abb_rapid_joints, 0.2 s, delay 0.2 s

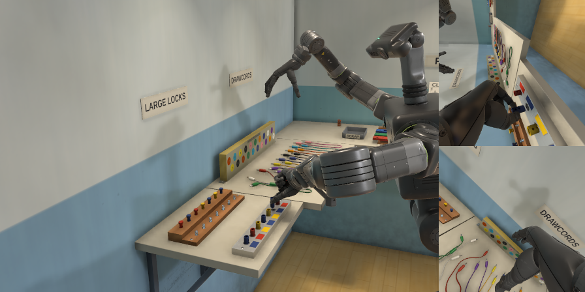R joints 118 60 -64 106 -97 102 -137, 480 -293 325, 0 0 -100, 100 0 0, 96, tips 15 -12 123, 21 106 124, 4 106 125, -13 107 122, -28 104 102. L joints 112 58 -120 135 26 -27 4, 450 98 58, 74 -8 -67, 11 99 0, 3, tips 17 -34 125, 16 -59 126, 7 -44 67, -10 -42 59, -22 -41 54. Torso joints 179. Base. Camera 266 1295 583, 28 -92 -28, -96 -28 -4
T_ROB_R: MoveAbsJ [117.9,59.8,-63.6,106.0,-96.5,101.9,-136.6], vmax, fine, tool0;
T_ROB_R: g_MoveTo 96.0;
T_ROB_R: Set_thumb [14.9,-12.1,123.1];
T_ROB_R: Set_index [21.1,105.7,124.2];
T_ROB_R: Set_middle [4.0,106.3,125.3];
T_ROB_R: Set_ring [-12.5,106.7,121.6];
T_ROB_R: Set_little [-28.2,104.4,102.2];
T_ROB_L: MoveAbsJ [112.0,57.9,-120.4,135.5,25.7,-27.0,4.0], vmax, fine, tool0;
T_ROB_L: g_MoveTo 2.6;
T_ROB_L: Set_thumb [16.7,-33.9,125.0];
T_ROB_L: Set_index [15.6,-58.5,126.1];
T_ROB_L: Set_middle [6.9,-44.4,66.6];
T_ROB_L: Set_ring [-9.8,-42.2,58.9];
T_ROB_L: Set_little [-21.6,-40.7,54.0];
Set_torso [178.6];
Set_base [0.0,0.0,0.0];

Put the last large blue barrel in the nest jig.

T_ROB_R: Set_thumb [14.9,-12.0,123.1];
T_ROB_L: MoveAbsJ [114.4,57.7,-123.7,134.3,28.6,-22.7,0.6], vmax, fine, tool0;
T_ROB_L: g_MoveTo 0.0;
T_ROB_L: Set_thumb [16.8,-41.4,123.0];
T_ROB_L: Set_index [16.8,-50.9,123.7];
T_ROB_L: Set_middle [6.8,-44.2,66.2];
T_ROB_L: Set_ring [-9.9,-42.0,58.3];
T_ROB_L: Set_little [-21.1,-40.7,53.7];
Set_base [-0.1,0.0,0.0];
